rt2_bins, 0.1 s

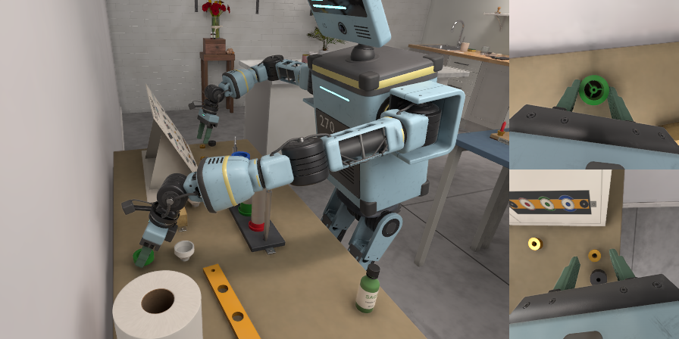R 427 -532 934, 29 7 -96, 23 -97 0, 55. L 721 171 913, 41 -14 -90, -32 -95 0, 50. Base. Camera 706 910 1513, -31 -84 -45, -94 33 4

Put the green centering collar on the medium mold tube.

0 128 128 128 128 128 128 127 125 127 135 128 128 128 152 128 128 128
